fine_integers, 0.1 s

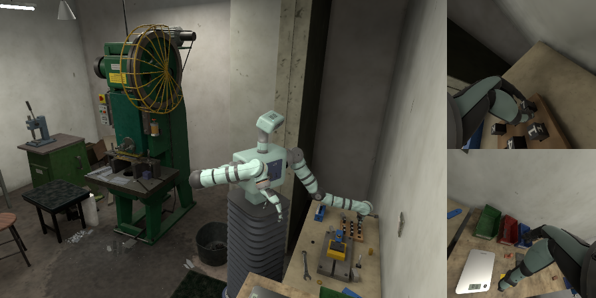R 432 -318 1374, 1 0 -100, 100 0 1, 81, tips 13 -10 103, 18 89 104, 3 90 105. L 345 591 908, 0 0 -100, 67 -75 0, 12, tips 13 -22 105, 13 -57 105, 5 -37 62. Base. Camera 1184 -1066 2083, -78 51 -37, 55 83 0
43172,-31752,137352,22221,22167,76,8060,1259,-1033,10330,1784,8897,10428,338,8962,10529,34527,59116,90801,29338,11180,-43,1240,1275,-2179,10485,1326,-5669,10506,480,-3689,6248,0,0,0

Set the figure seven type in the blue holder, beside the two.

43186,-31751,137346,22218,22165,85,8060,1258,-1031,10331,1785,8896,10429,337,8961,10529,34534,59113,90795,29336,11176,-42,460,1275,-2779,10385,1326,-5269,10506,471,-3698,6268,-3,-1,-3
